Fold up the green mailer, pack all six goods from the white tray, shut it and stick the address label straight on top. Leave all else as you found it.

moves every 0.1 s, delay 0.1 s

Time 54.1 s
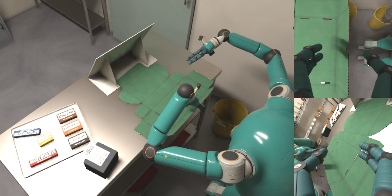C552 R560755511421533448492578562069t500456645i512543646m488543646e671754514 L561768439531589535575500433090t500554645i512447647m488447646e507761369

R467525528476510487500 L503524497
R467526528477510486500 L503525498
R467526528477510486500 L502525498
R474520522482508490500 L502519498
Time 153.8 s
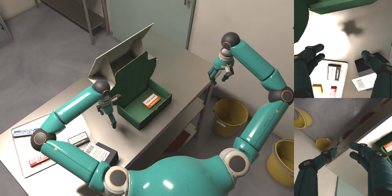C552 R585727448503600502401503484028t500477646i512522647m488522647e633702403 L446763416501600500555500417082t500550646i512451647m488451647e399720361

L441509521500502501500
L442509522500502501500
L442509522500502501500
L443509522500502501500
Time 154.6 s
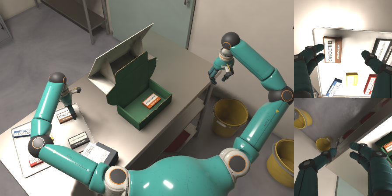C552 R585727448503600502401504484028t500477646i512522647m488522647e633701403 L396770434501600499550499413082t500550646i512451647m488451647e398725361

L490502505
L500500502
hold
L500503501500500500500t500499500i500501500m500501500
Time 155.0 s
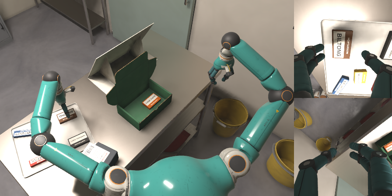C552 R585727448503600502401504484028t500477646i512522647m488522647e633702403 L394771436500600500549500413082t500550646i512451647m488451647e398726362

L498518501
L497533501
L497535500
L499528500
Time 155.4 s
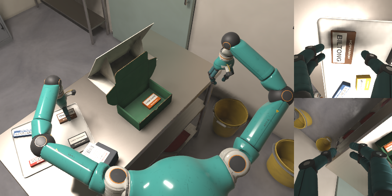C552 R585727448503600502401504484028t500477646i512522647m488522647e633702403 L393782436500600500549500413080t500549646i512452647m488452647e397730362

L500515500
hold
L500500500
Lt500496500i500504500m500504500
Li500505500m500505500
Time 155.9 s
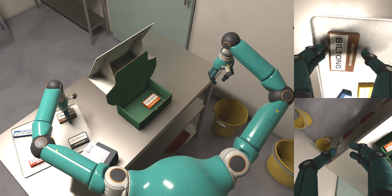C552 R585727448503600502401504484028t500477646i512522647m488522647e633701403 L393786436500600500549500413079t500549646i512453647m488453647e397731362

Lt500496500i500505500m500505500
Li500505500m500505500
Lt500498500i500505500m500505500
Lt500498500i500505500m500505500
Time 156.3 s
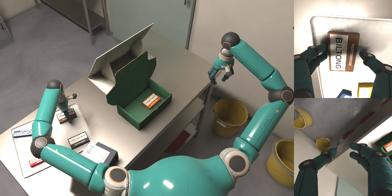C552 R585727448503600502401504484028t500477646i512522647m488522647e633702403 L393786436500600500549500413069t500545646i512459647m488459647e397731362

Lt500496500i500505500m500505500
Lt500495500i500505500m500505500
Lt500495500i500505500m500505500
Lt500495500i500505500m500505500
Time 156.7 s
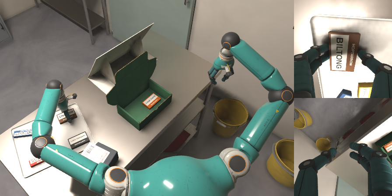C552 R585727448503600502401504484028t500477646i512522647m488522647e633702403 L393785436500600500549500413059t500540646i512464647m488464647e397731362

Lt500495500i500505500m500505500
Lt500497500i500502500m500502500
Lt500491499i500506499m500506499
Lt500485497i500510498m500510498
Lt500484497i500512498m500512498
Lt500483497i500513498m500513498
Li500514498m500514498
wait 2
L507476498
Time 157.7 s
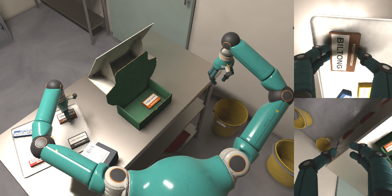C552 R585727448503600502401504484028t500477646i512522647m488522647e633701403 L393785436500600500549500413054t500538645i512466647m488466647e397731362

L516455495500499500500
L534458488500497500500
L551477482500495500500e498486489
L558486480500494500500
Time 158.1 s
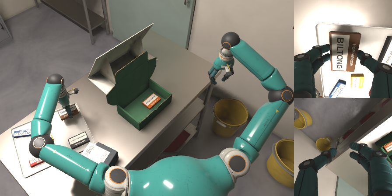C552 R585727448503600502401504484028t500477646i512522647m488522647e633701403 L403771432500600500552500414054t500538645i512467647m488466647e396725358

L560489479499494499500
L560490479499494499500
L560489480500494499500
L561489479500494498500
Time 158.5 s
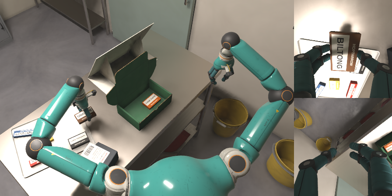C552 R585727448503600502401504484028t500477646i512522647m488522647e633701403 L428766423499600500559501419054t500538645i512467647m488466647e397722358

L561489479499494498500
L560489483499494499500e513491523
L561490490499494499500
L560493506499494499500
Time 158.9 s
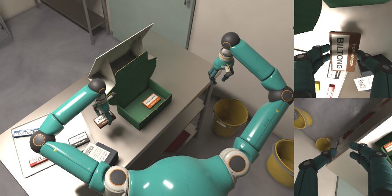C552 R585727448503600502401504484028t500477646i512522647m488522647e633701403 L454761415499600501566501425054t500538645i512467647m488466647e402719368

L555496523499495499500
L548498538500497499500
L541501546500497499500
L536508547500497500500e542501536
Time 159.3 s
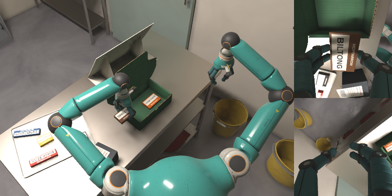C552 R585727448503600502401504484028t500477646i512522647m488522647e633701403 L477760427500600500571500430054t500538645i512467647m488466647e419719389

L532516543501498500500
L520528528501499500500
L507539512
L500544503
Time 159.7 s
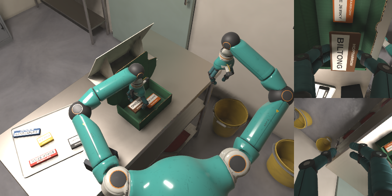C552 R585727448503600502401504484028t500477646i512522647m488522647e633701403 L488769442499600499573500432054t500538645i512467647m488466647e430724398

L499543500
L500527500
L500508500
hold
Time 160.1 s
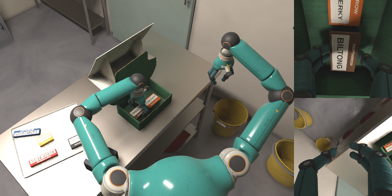C552 R585727448503600502401504484028t500477646i512522647m488522647e633701403 L488783442500600500573500432054t500538645i512467647m488466647e429730398

L499500500
hold
hold
L500505500
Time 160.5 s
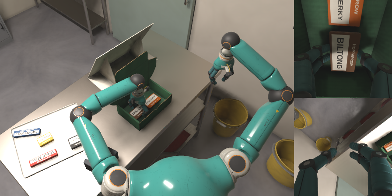C552 R585727448503600502401504484028t500477646i512522647m488522647e633701403 L488783442500600500573500432054t500538645i512467647m488466647e429730398

L500510500t500488498i500510498m500510498
L500508500t500496500i500503500m500503500
L500503500t500501500i500499500m500499500
Lt500502500i500498500m500498500
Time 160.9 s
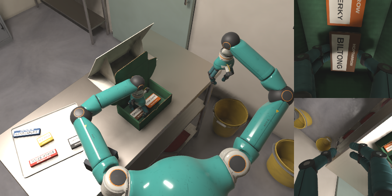C552 R585727448503600502401504484028t500477646i512522647m488522647e633701403 L488786442500600500573500432055t500539646i512466647m488466647e428732398

Lt500503500i500497500m500497500
Lt500503500i500496500m500496500
Lt500503500
Lt500501500i500496500m500496500
Lt500499500
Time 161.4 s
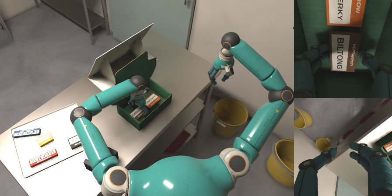C552 R585727448503600502401504484028t500477646i512522647m488522647e633701403 L488786442500600500573500432065t500543646i512461647m488461647e428732398

hold
hold
L500474498e502484499
L500449496e501472496
L498439493e500469493
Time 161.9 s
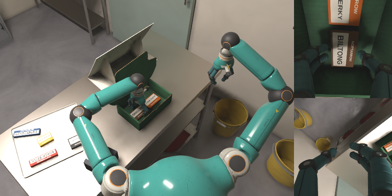C552 R585727448503600502401504484028t500477646i512522647m488522647e633701403 L488775441500600500573500432065t500542646i512460647m488460647e429726397

L493444487t500504500i500496500m500496500
L482461474500503500500t500507500i500492500m500492500
L470479461500506500500t500507500
L464492455500507500500
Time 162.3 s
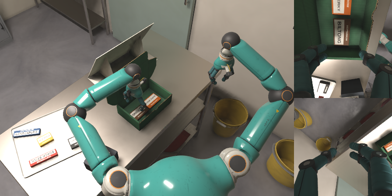C552 R585727448503600502401503484028t500477646i512522647m488522647e633702403 L481758431500600501570500429076t500547646i512454647m488454647e421718389

L461497454499507500500
L458501457499507500500
L453502462499507500500
L447503471499507500500e468500446
